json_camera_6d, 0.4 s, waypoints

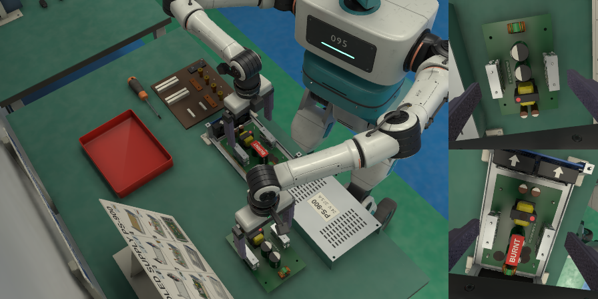R 74 -59 1468, 8 57 82, 77 -56 32, 128. L 100 218 1274, 8 57 81, -82 50 -27, 128. Base. Camera 1267, -8 -58 -81
{"right": {"position": [0.074, -0.059, 1.468], "rotation": [-0.639, -0.601, 0.480, 0.765, -0.560, 0.318], "gripper": 0.128}, "left": {"position": [0.100, 0.218, 1.274], "rotation": [0.563, 0.649, -0.511, -0.823, 0.498, -0.274], "gripper": 0.128}, "base": [0.000, 0.000, 0.000]}

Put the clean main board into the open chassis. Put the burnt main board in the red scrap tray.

{"right": {"position": [0.083, -0.043, 1.456], "rotation": [-0.559, -0.647, 0.519, 0.825, -0.495, 0.271], "gripper": 0.128}, "left": {"position": [0.101, 0.216, 1.273], "rotation": [0.551, 0.656, -0.516, -0.831, 0.490, -0.264], "gripper": 0.128}, "base": [-0.001, 0.000, 0.000]}
